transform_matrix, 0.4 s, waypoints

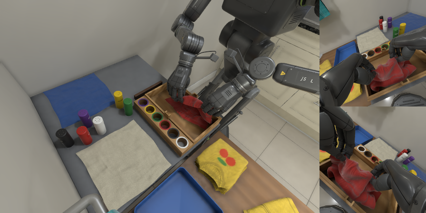R 400 92 86, -9 19 -98, 91 41 -1, 0, tips 15 48 121, 22 57 125, 4 57 124, -13 53 122, -28 55 109. L 359 190 122, -1 -31 -95, -98 -17 7, 0, tips 15 -47 121, 17 -59 126, 4 -54 124, -12 -51 122, -28 -53 109. Base. Camera 755 425 608, -37 -50 -78, -86 50 8
right matrix: -0.396 0.914 -0.090 0.400 0.895 0.405 0.188 0.092 0.208 -0.006 -0.978 0.086; gripper: 0.000; thumb: 0.015 0.048 0.121; index: 0.022 0.057 0.125; middle: 0.004 0.057 0.124; ring: -0.013 0.053 0.122; little: -0.028 0.055 0.109
left matrix: 0.182 -0.983 -0.014 0.359 -0.934 -0.168 -0.315 0.190 0.307 0.070 -0.949 0.122; gripper: 0.000; thumb: 0.015 -0.047 0.121; index: 0.017 -0.059 0.126; middle: 0.004 -0.054 0.124; ring: -0.012 -0.051 0.122; little: -0.028 -0.053 0.109
base: 0.000 0.000 0.000

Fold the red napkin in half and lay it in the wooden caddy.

right matrix: -0.387 0.918 -0.089 0.401 0.895 0.398 0.204 0.088 0.223 0.000 -0.975 0.092; thumb: 0.019 0.069 0.109; index: 0.020 0.041 0.118; middle: 0.004 0.049 0.121
left matrix: 0.182 -0.983 -0.012 0.360 -0.936 -0.170 -0.308 0.190 0.301 0.068 -0.951 0.127; thumb: 0.019 -0.068 0.109; index: 0.020 -0.039 0.117; middle: 0.005 -0.048 0.122; ring: -0.012 -0.052 0.122
